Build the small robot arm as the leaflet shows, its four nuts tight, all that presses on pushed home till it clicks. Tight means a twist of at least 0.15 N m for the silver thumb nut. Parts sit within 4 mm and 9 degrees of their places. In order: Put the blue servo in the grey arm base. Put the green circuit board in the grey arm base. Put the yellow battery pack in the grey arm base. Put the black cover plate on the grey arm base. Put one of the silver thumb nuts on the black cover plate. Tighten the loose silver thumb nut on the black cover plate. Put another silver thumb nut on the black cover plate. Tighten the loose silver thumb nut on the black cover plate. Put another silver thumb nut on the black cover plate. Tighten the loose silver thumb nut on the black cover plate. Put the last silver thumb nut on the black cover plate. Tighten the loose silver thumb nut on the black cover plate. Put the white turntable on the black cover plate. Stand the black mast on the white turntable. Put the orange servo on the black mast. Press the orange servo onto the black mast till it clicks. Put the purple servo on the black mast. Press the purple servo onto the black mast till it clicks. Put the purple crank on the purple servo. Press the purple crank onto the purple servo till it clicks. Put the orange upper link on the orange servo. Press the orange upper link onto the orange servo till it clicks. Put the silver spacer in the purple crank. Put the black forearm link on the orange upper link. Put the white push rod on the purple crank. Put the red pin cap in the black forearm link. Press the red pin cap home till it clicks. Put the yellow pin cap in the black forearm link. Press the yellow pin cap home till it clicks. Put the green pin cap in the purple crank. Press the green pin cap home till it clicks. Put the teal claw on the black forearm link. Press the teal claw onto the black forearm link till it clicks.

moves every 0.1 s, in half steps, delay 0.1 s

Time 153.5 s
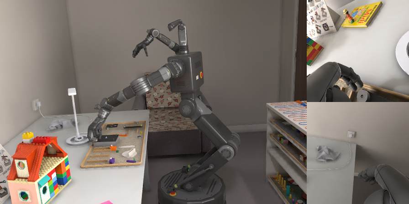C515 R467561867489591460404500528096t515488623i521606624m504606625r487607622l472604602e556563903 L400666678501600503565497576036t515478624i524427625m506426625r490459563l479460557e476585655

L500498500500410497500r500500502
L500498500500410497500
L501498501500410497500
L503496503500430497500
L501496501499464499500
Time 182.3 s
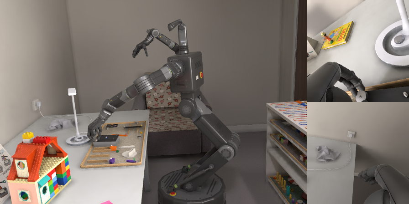C515 R467560867489591460404500528096t515488623i521606624m504606625r487607622l472604602e556563903 L400666679500600499594500535015t519469624i524437626m506439625r490457556l478458551e482581650

L500498503500506500500
L501496501500506500500
L501496501500508500500t495474489
L501498501500508500500
L501496501500512500500
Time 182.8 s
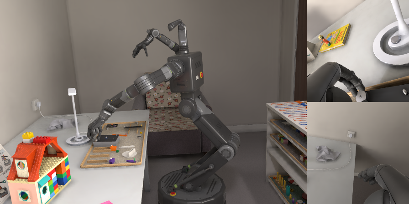C515 R467561867489591460404500528096t515488623i521606624m504606625r487607622l472604602e556563903 L400666679500600500595501531015t519469624i524437626m506439625r490457556l478458551e483580649

L501496501500514500500t494474489
L501496501500518500500
L501496501500518500500
L501496501500518500500
L501496501500518500500
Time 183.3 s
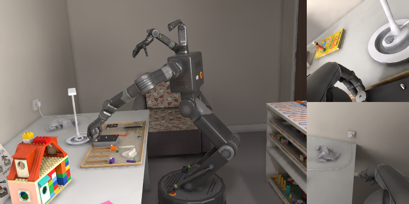C515 R467561867489591460404500528096t515488623i521606624m504606625r487607622l472604602e556563903 L400666679500600499598501518016t518469624i524437626m506439625r490457556l478458551e484579649

L501498501500496500500t493474489
hold
hold
hold
hold
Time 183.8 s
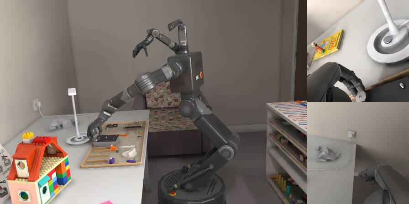C515 R467561867489591460404500528096t515488623i521606624m504606625r487607622l472604602e556563903 L399666679499600499598501518016t516469624i524438626m506439625r490457556l478458551e484580649

Lt496483494i499511496m500507497
Lt499496499i500503499m500502499
Lt500501500i500499500m500499500
Lt500501500i499499500m500498500
Lt499502500i499498500m500498500
Lt499502500i499498500m500498500
Lt499506500i500493500m500493500r500501502l500501501
Lt500506500i500493499m500492500r500503503l500500503
Lt500504500i500495499m500495500r500502506l500501503
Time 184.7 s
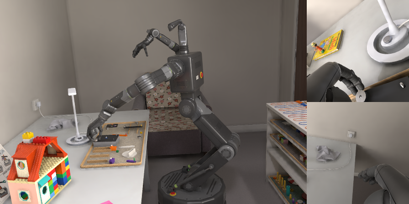C515 R467561867489591460404500528096t515488623i521606624m504606625r487607622l472604602e556563903 L400666679500600499598500517025t515474624i524433626m506434625r490458556l478458551e484579649

Li500499499r500501504l501502506
hold
Lr500500502l500500503
Lr500500502l500500502
Lm501500500r500500502
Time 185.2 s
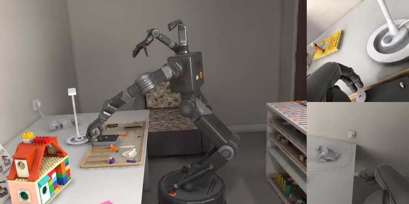C515 R467561867489591460404500528096t515488623i521606624m504606625r487607622l472604602e556563903 L400666679500600499598500517034t515478624i524429625m506429625r490460563l478460558e484579649

Lr500500502
L501496501r500500502
L501484501r500500502
L500466500m500501500
L501454501501506496500t500498500
L503450503504516490500t500500501i500499500
L507446510507526487500t500497500i500501500m500501500
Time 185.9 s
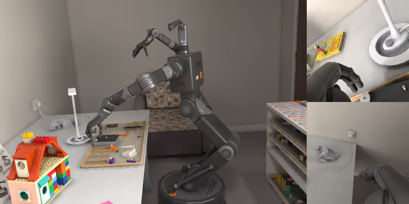C515 R467561867489591460404500528096t515488623i521606624m504606625r487607622l472604602e556563903 L400661679501600500599499516033t515477624i524429625m507430625r490460566l478461559e486578648

L513438515510532487500t500501500m500499500
L527440521511534488500t500500499
L537440525513536493500t500501500
L550448529513536495500
L559456531513536498500m500501500
